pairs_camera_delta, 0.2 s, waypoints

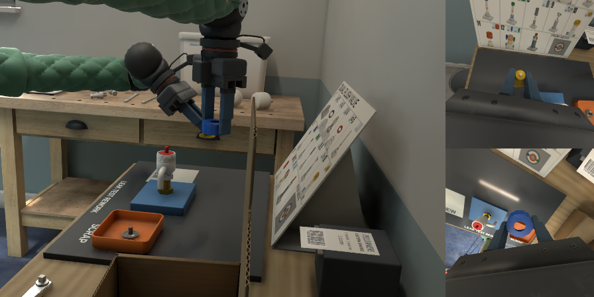R -12 -44 858, -5 96 27, 52 25 -81, 50. L -37 -50 1088, 70 72 1, -24 24 -94, 20. Base. Camera 396, 5 -96 -26

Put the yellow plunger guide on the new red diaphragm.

R: position x=+0 y=+0 z=+0 grip=-10 | L: position x=-26 y=-12 z=-40 rotation rx=-0.1 ry=+3.4 rz=+0.9 grip=-6 | base forward=+0 left=+0 turn_left=+0.0
